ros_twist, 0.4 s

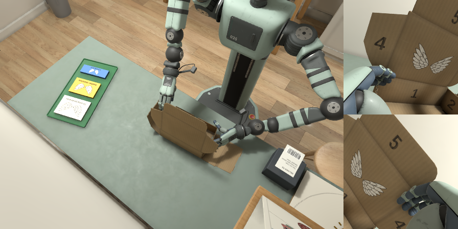R 546 -94 1020, 29 15 -95, 90 29 32, 58, tips 12 4 105, 17 75 106, 3 74 105, -10 75 102. L 520 87 918, 18 -94 -28, -98 -14 -15, 81, tips 15 25 94, 17 -101 96, 5 -102 97, -5 -104 93. Base. Camera 952 234 1878, -38 -30 -88, -58 82 -3

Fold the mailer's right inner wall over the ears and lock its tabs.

right_twist: {linear: {x: 0.123, y: 0.027, z: 0.009}, angular: {x: 0.07, y: -0.02, z: -0.18}}
right_gripper: {position: 0.058}
right_thumb: {thumb_x: 0.000, thumb_y: 0.000, thumb_z: 0.000}
right_index: {index_x: 0.000, index_y: 0.000, index_z: 0.000}
right_middle: {middle_x: 0.000, middle_y: 0.000, middle_z: 0.000}
right_ring: {ring_x: 0.000, ring_y: 0.000, ring_z: 0.000}
left_twist: {linear: {x: 0.001, y: 0.000, z: -0.001}, angular: {x: 0.00, y: 0.00, z: 0.00}}
left_gripper: {position: 0.081}
left_thumb: {thumb_x: 0.001, thumb_y: -0.003, thumb_z: 0.002}
left_index: {index_x: 0.000, index_y: 0.003, index_z: 0.002}
left_middle: {middle_x: -0.001, middle_y: 0.006, middle_z: 0.004}
left_ring: {ring_x: 0.003, ring_y: 0.005, ring_z: 0.004}
cmd_vel: {linear: {x: 0.000, y: 0.000}, angular: {z: 0.000}}
